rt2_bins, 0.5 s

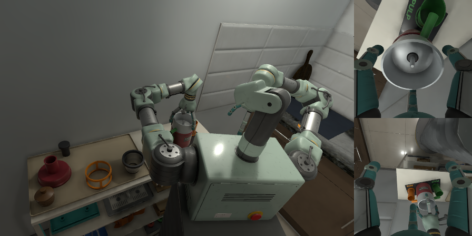R 339 -162 1147, 0 0 -100, 0 100 0, 142, tips 0 -82 147, 71 41 147, -71 41 147. L 537 60 983, 0 0 -100, -10 99 0, 134, tips 0 75 147, 65 -38 147, -65 -38 147. Base. Camera -342 305 1672, 78 -18 -60, -10 -98 17

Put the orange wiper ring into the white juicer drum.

0 128 128 128 128 128 128 0 128 128 128 128 128 128 128 128 128 124 134 156 128 128 128 27 128 125 128 126 130 128 131 129 128 128 128 128
